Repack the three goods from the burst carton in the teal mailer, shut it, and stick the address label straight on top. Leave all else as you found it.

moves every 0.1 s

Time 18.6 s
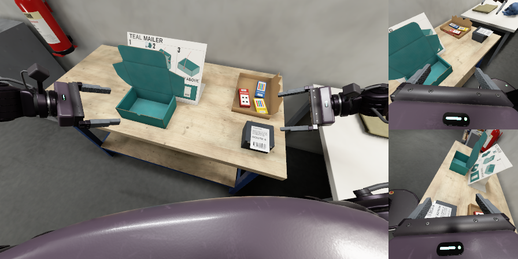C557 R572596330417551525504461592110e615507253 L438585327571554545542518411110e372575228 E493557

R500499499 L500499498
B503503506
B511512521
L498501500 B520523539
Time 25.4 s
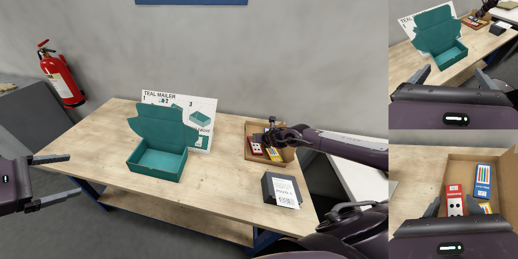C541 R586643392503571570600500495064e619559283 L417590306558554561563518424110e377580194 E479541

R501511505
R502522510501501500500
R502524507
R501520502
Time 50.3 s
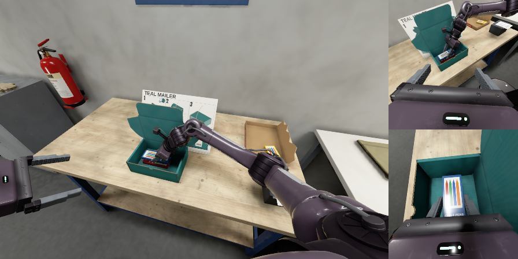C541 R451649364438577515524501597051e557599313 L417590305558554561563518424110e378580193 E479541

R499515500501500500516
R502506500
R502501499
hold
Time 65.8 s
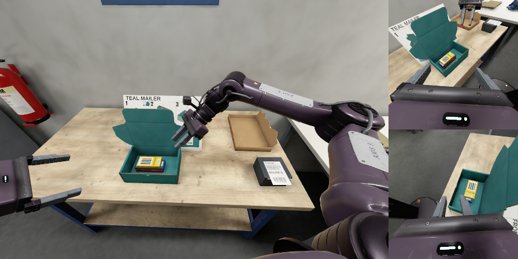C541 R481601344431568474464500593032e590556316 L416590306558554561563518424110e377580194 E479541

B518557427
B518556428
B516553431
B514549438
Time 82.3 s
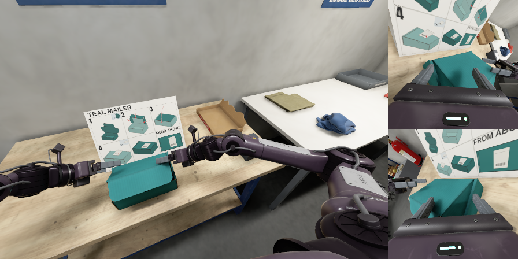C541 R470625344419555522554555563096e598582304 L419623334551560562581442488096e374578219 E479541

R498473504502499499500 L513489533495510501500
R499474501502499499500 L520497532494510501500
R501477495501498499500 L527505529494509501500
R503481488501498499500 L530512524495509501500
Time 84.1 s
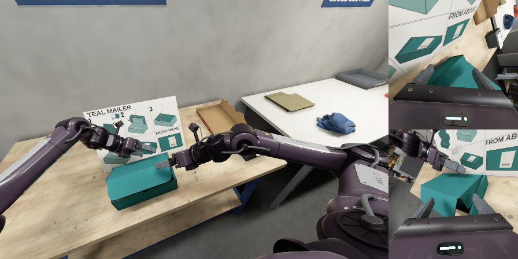C541 R474614332420557520553549569096e602577302 L447632358565571527576441472096e396576264 E479541

hold
R500499499 L500499499
hold
hold
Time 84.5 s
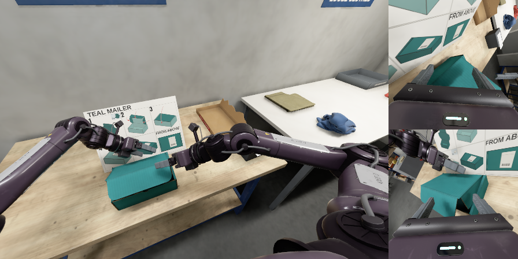C541 R474614332420557520553549569096e602577302 L447632358565571527576441472096e396576264 E479541

R502510494 L501502495500501500500
R503521490 L503505491501501500500
R504526489501499500500 L504506489501501501500
R504525490502499499500e502503496 L503505489501502501500
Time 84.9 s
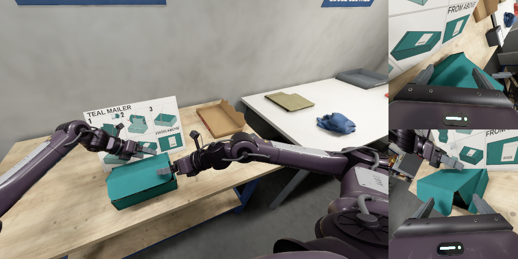C541 R474620330420557519552549570096e604579299 L448633356566571527575441471096e395578262 E479541

R501522497503499499500 L502502492502502500500
R497518505503498499500 L502500495
R496516508504497499500 L500499497501501500500
R496513509505496499500
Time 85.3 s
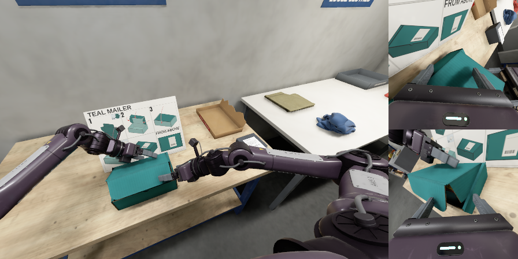C541 R474630331421557520550545574096e603581300 L449635353566570527575442468096e393579261 E479541

R495508510506496499500
R494502513506497498500
R494499513506498498500
R495498510506499498500 L501500498501501501500
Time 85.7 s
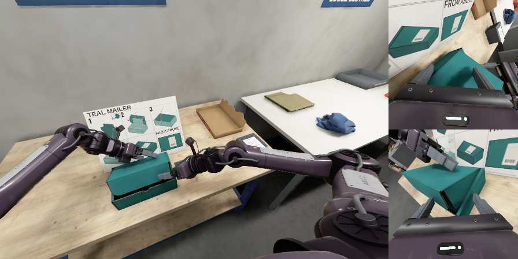C541 R472633336420557520547537580096e600583302 L448634353566571527575443467097e393579261 E479541

R498503505505499498500 L502500495504505502500
R500508502505499499500 L503500494507508502500
R501509500506500498500 L503502494507508503500
R501508499507501497500 L502503494506507503500
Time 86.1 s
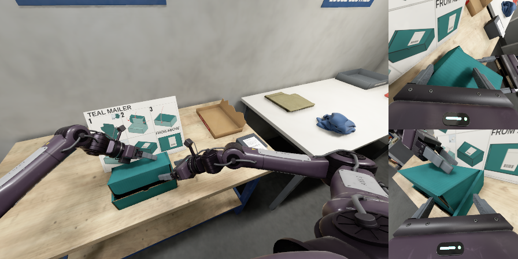C541 R472635337421558522545529584096e599584302 L449634352565571527574449456097e392578260 E479541

R501506499507501498500 L502503494506507503500
R501505498505501499500 L502504494505507502500
R501502498503501499500 L502504495503505501500
R500500499 L502503496502503501500
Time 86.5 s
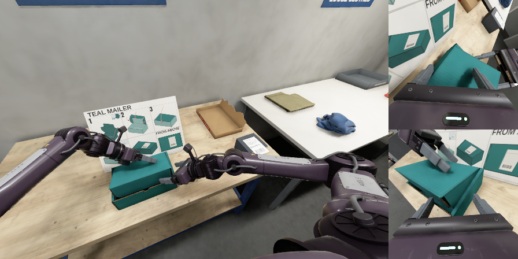C541 R472638336423558527546522586096e600585301 L449635351566570527571455446097e391578259 E479541

L501503497
hold
hold
R502496494 L501505497503503502500
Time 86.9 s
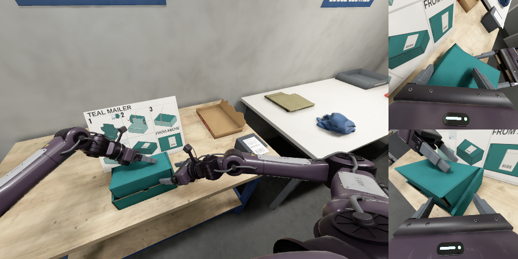C541 R472638336423558527546521586096e599585301 L450635351566570527570456444097e391578259 E479541

R506492489 L501506497506506504500
R514485489 L501507496508508505500
R521480490501501500500 L501505496510510505500
R523478493502500500500 L501507495510510505500
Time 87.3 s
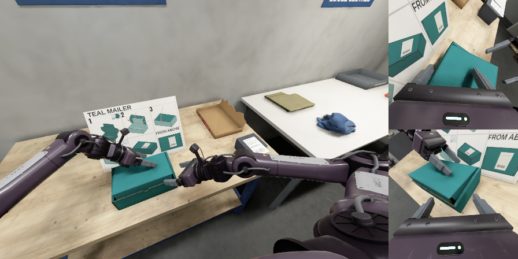C541 R479632331423557528547520586096e606579297 L450637350566570528564468430097e390578258 E479541

R522477496502499499492 L501507496509510505500
R521477501505497498500 L500507497509510504500
R520477506509495497500 L500507497508508504500
R520477509511493495492 L499507497505505503500
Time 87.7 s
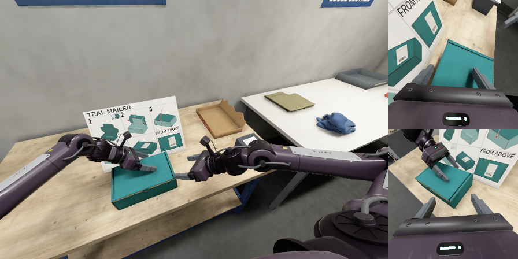C541 R489622333424557530542510590083e613568292 L450640350565570528556480420096e390578257 E479541

R518478510512493495492 L499504497503503502500
R510486506508496497492
R503495502503498499492 L497501497
R499499499500500500492 L490488496
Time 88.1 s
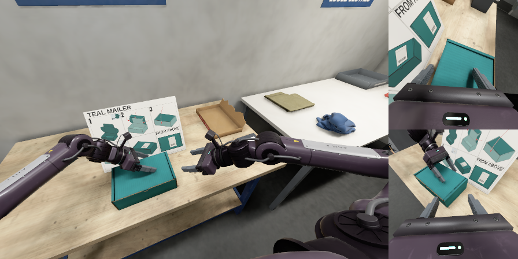C541 R493617336424557531537500593067e616563288 L450640349565571528555481418096e390578257 E479541

R499500499500500500492 L482475495500500500492
R499499498500500500493 L478470491502498500500
L474475486504496501500
L469480481506492501500
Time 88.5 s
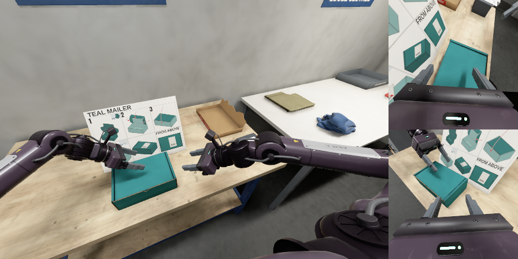C541 R493617335424557531538500593060e616563288 L441629346564570532558484420096e383574249 E479541

L466485477508490500500
L466488476508490500492
L469489478507491500500
L480493486505494500492
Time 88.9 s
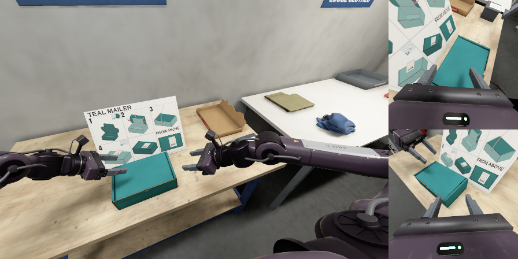C541 R493617336424557531538500593060e616563289 L426623337557566549569493428080e374573228 E479541

R501500500 L492497494502497500500
L498499498500499500492
hold
L500499499500500500496
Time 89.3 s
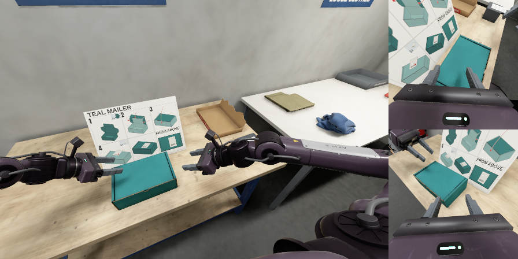C541 R493617336424558531538500593060e616563289 L424623335555565551571495430064e373572224 E479541

hold
R501499500499500501497
R504498509493498503500
R507496519487496505500 L501500499
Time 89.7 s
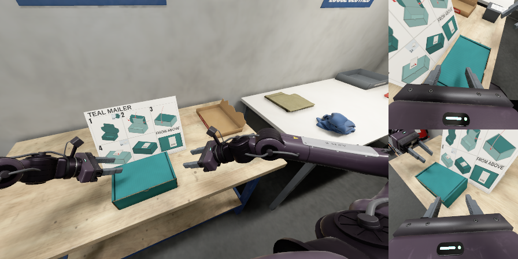C541 R494616339422557525536508593060e616563289 L424623335555565552571495430060e373572225 E479541

R508494523485495506500
R509493523484495507500
R509493522484496507493
R508493522484496506500
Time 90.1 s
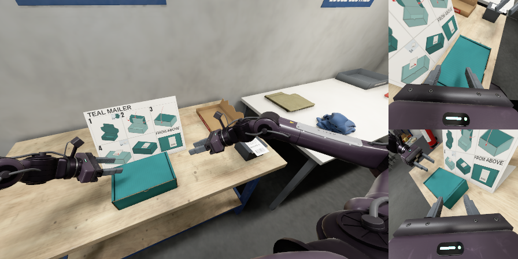C541 R498614350415553506527534590050e613566292 L424623335555565552571495430060e373572224 E479541

R509494522485496506497
R510494521485496506494
R511495519485497506500
R512496517486498506497
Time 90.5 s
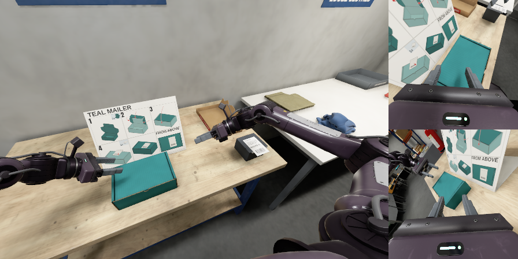C541 R502612359411544490518556580041e607570299 L424623335555565552571495430060e373572224 E479541

R515497514487499506500
R517497512488501506500
R523499511488503507500
R528501510487504507496
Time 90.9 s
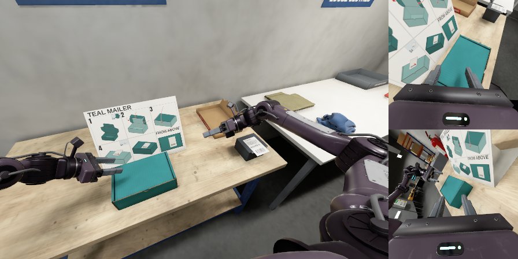C541 R512611365406531484513573567037e604572302 L424623335555565552571495430060e373572224 E479541

R535503506486507507500
R539506502487509507500
R543508498489511506500e520498476
R545510496490513505497e524491470
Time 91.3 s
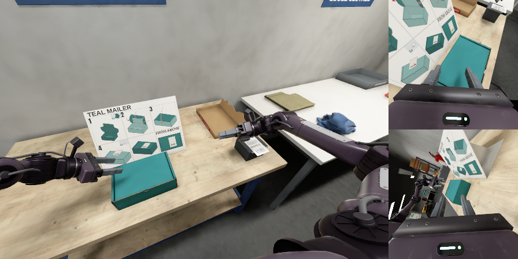C541 R530614366402520494514585550034e610572294 L424623335555565551571495430060e373572224 E479541

R543509494490513505500e521489471
R539508494491511505500e514487477
R537509494492511504500e510487485
R537509494492511504500
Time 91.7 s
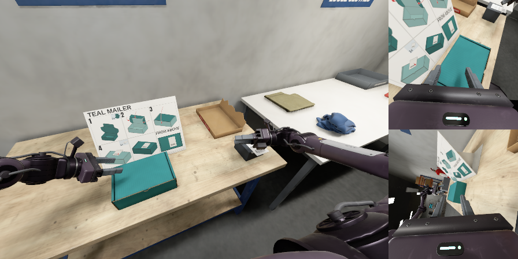C541 R547619365401514509516592535034e618565284 L424623335555565551571495430060e373572224 E479541

R538509494492511505497
R542510494491513505500
R546510494490514506500
R548511494490514506500
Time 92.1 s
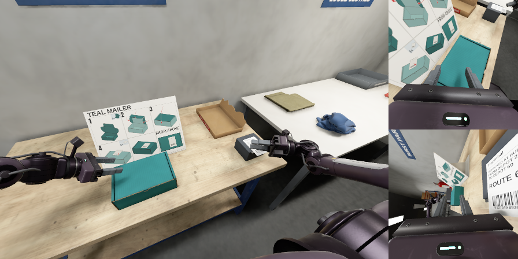C541 R567623363404509526514597518031e619565280 L424622335555565552571495430060e373572224 E479541

R548512494490514506496
R548512494490514506500
R548512494490514506500
R546511494490513506500
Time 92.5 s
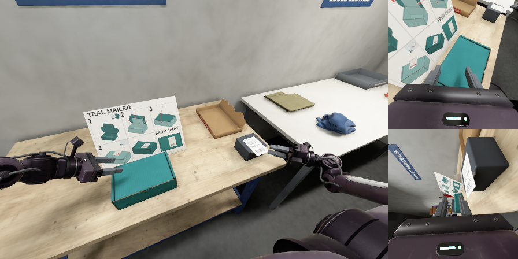C541 R588629360411507544508600500027e620574274 L424623335555565552571495430060e373572224 E479541

R540510494491512505500
R526506496495508503500
R512502498498504501500
hold
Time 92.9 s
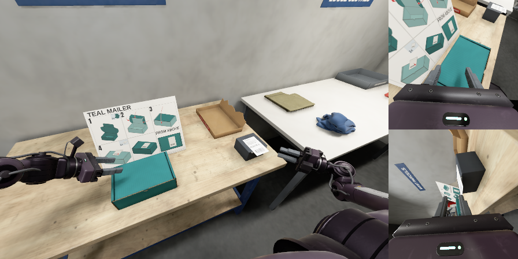C541 R598632359415508552504600492027e619580270 L424623335555565552571495430060e373572225 E479541

R500499499500500500500
hold
hold
R493510502
